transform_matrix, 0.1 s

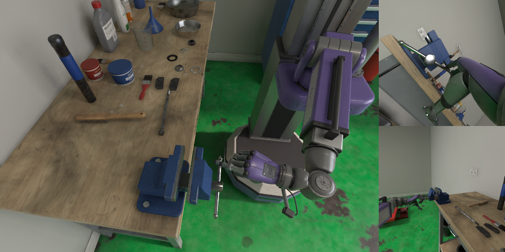R 505 -354 911, -31 -77 -56, 13 -61 78, 68, tips 15 -10 122, 17 111 115, 6 36 87, -9 32 78, -18 33 71. Camera 773 -411 1455, -60 -12 -79, -15 99 -4
matrix: 0.942 0.127 -0.312 0.505 -0.173 -0.613 -0.771 -0.354 -0.289 0.779 -0.556 0.911; gripper: 0.068; thumb: 0.015 -0.010 0.122; index: 0.017 0.111 0.115; middle: 0.006 0.036 0.087; ring: -0.009 0.032 0.078; little: -0.018 0.033 0.071

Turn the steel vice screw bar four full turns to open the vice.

matrix: 0.941 0.119 -0.316 0.501 -0.179 -0.619 -0.765 -0.348 -0.287 0.776 -0.561 0.901; gripper: 0.066; index: 0.012 0.104 0.117
